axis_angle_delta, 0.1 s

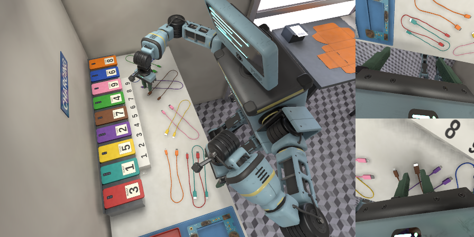R 509 -307 923, 1 1 -100, 63 -77 0, 27. L 368 298 1092, 1 1 -100, -2 -100 -1, 110. Base. Camera 565 502 1857, -15 -51 -85, -96 28 0

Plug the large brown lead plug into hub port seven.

right position: -0.2 -0.2 -0.5
left position: 0.0 0.0 0.0
base: 0.0 0.0 0.0
